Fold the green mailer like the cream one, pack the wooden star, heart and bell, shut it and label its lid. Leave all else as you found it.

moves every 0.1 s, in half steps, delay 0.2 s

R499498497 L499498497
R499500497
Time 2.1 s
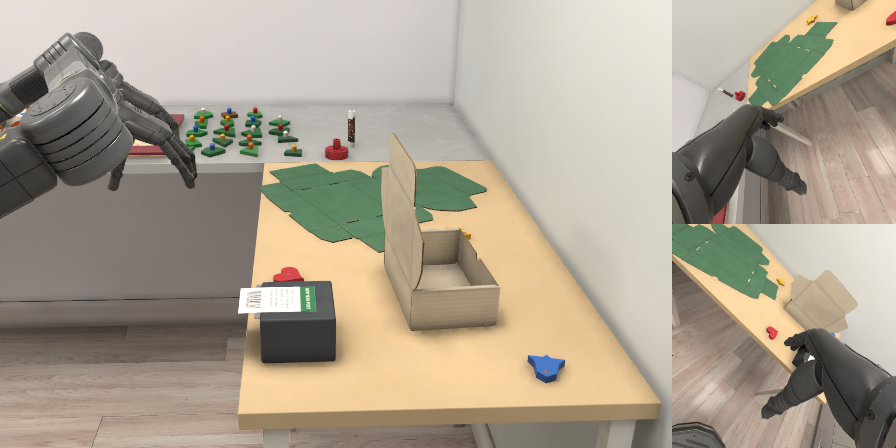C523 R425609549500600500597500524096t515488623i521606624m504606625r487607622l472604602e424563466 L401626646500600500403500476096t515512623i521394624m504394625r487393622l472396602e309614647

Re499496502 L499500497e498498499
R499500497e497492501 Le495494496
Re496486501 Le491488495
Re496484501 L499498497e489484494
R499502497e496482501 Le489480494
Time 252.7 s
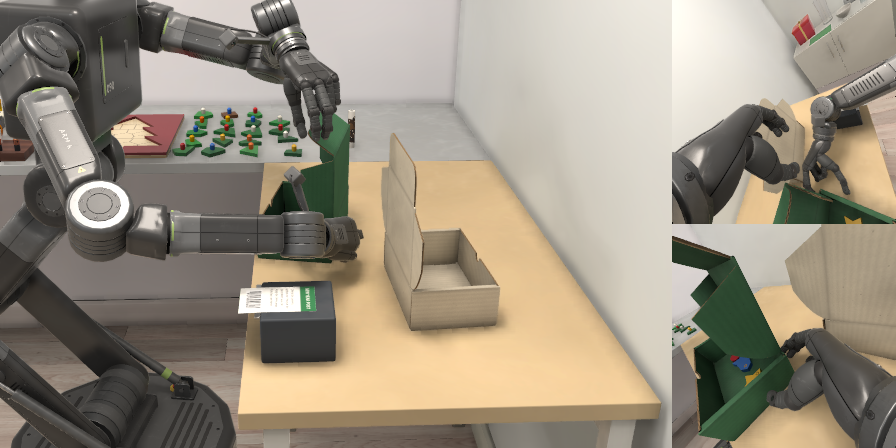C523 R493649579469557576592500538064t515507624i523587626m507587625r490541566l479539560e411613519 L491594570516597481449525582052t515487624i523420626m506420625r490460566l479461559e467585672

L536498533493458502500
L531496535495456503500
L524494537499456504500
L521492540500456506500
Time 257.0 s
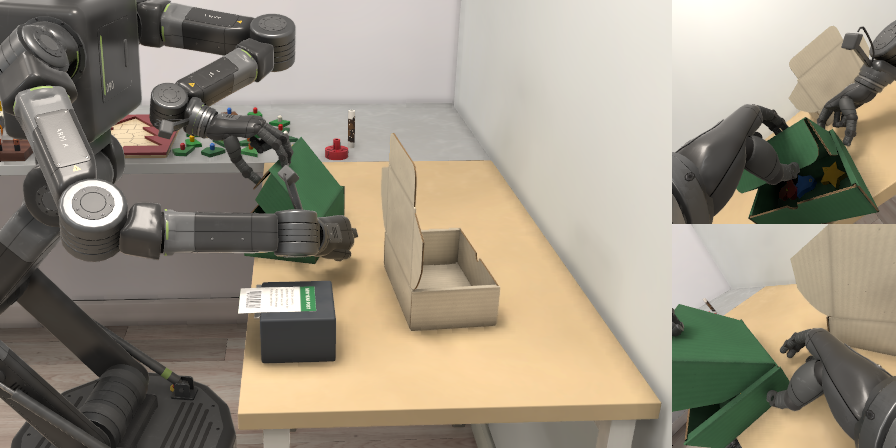C523 R491649579469557576592500538065t515507624i523587626m507587625r490541566l479539560e409612517 L469622600557582490419557514052t515486624i523420626m506419625r490460566l479461559e468576669

L519522500e501528511
L521518499m500501500e500526513
L521514499t500501501e500522513
Le499514508
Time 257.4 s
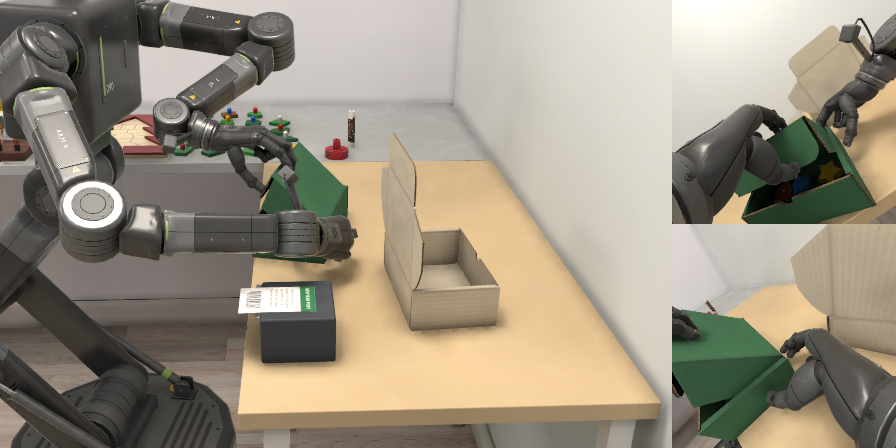C523 R491649579469557576592500538065t515507624i523587626m507587625r490541566l479539560e409612517 L472627599559580490421560514053t516487624i523420626m506419625r490460566l479461559e467576667

L506504502
Ri501498500
hold
hold
L504500501501502509500t499500500
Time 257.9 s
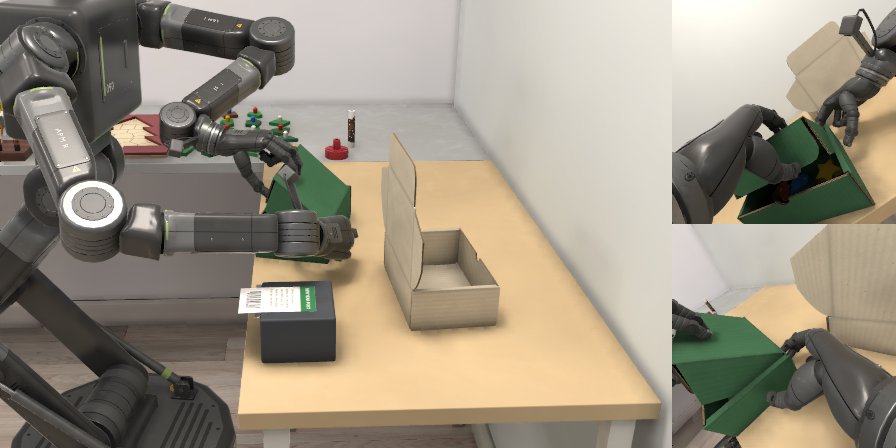C523 R491649579469557576592500538065t515507624i524588625m507587625r490541566l479539560e409612517 L474628599559580490421560514053t516487625i523420626m506420625r490460566l479461559e467578668

L508502501504504520500
Ri500497500 L511502499506506527500t499499500
L511502499505508529500
L511508499505506525500
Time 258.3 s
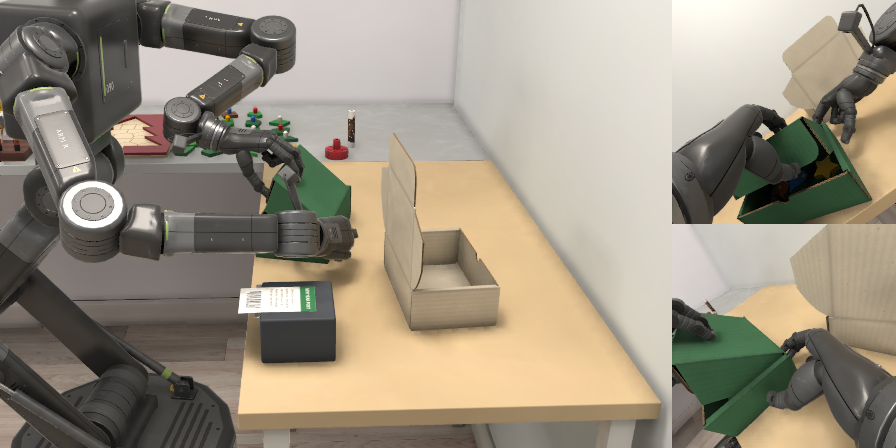C523 R491649579469557576592500538065t515507624i524588625m507587625r490541566l479539560e409612517 L474629599552585490417553516053t515488624i523420626m506420625r490460566l479461559e468577671

L511514499504502520500
R497498503500500500500i500496500 L511520499503500518500t500497500e501502511
L509520499501500515500t501497500
L506520500501500511500t502493500i500503500m500503500r500500501
